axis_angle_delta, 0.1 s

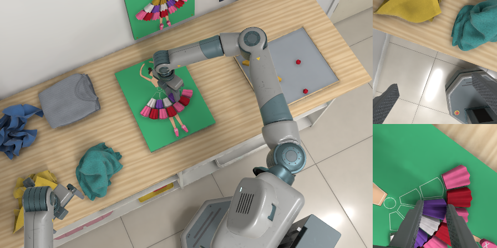R 607 -305 849, -14 2 -99, -99 7 14, 40. L 561 323 1104, 0 0 -100, 0 -100 0, 128. Base. Camera 118 228 2479, 21 -27 -94, -81 -59 -1

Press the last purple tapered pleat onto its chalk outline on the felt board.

right position: 0.0 0.0 -0.9; rotation: -0.04 -0.08 1.00 0.4; gripper: 3.3
left position: 0.0 0.0 0.0
base: 0.0 0.0 0.0
